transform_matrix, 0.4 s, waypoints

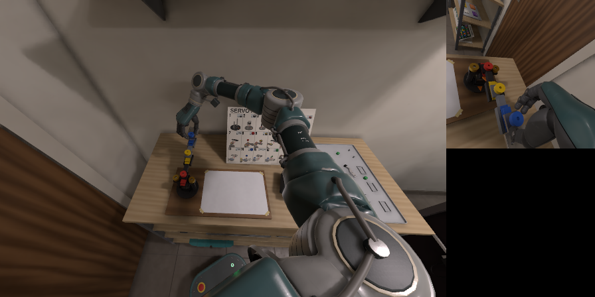R 621 -148 211, 0 0 -100, -17 99 0, 30, tips 15 24 124, 23 70 126, 6 69 126, -10 40 66, -22 39 60. Base. Head -29 50. Camera 123 -41 688, 56 -31 -77, -49 -87 0
matrix: -0.986 -0.167 0.001 0.621 -0.167 0.986 0.000 -0.148 -0.001 0.000 -1.000 0.211; gripper: 0.030; thumb: 0.015 0.024 0.124; index: 0.023 0.070 0.126; middle: 0.006 0.069 0.126; ring: -0.010 0.040 0.066; little: -0.022 0.039 0.060
base: 0.000 0.000 0.000
head: -0.507 0.871

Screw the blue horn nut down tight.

matrix: -0.983 -0.184 -0.004 0.621 -0.184 0.983 -0.008 -0.149 0.006 -0.007 -1.000 0.211; gripper: 0.029; thumb: 0.015 0.027 0.124; index: 0.023 0.067 0.126; middle: 0.006 0.066 0.126; little: -0.021 0.039 0.059
head: -0.506 0.872
